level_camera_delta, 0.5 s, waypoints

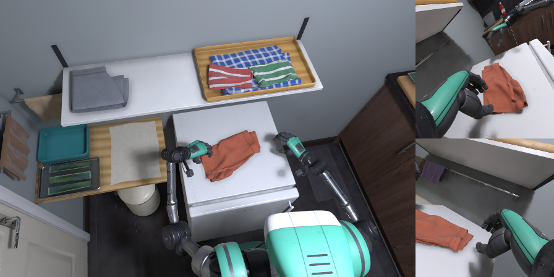R 389 1241 636, -54 72 43, -33 -65 68, 36, tips 15 21 124, 21 72 125, 4 73 125, -12 73 122, -28 74 109. L 32 1213 543, 23 97 8, -79 24 -56, 38, tips 15 -20 125, 21 -73 126, 4 -73 126, -13 -74 122, -28 -76 109. Base. Camera 1360, 4 88 47, 100 -4 0

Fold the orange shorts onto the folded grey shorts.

R500500500500500500501t500500500i500500500m500500500r500499501l500500500 L543505527496506505558t501533498i500468499m500467500r500469500l500474494 B500500500
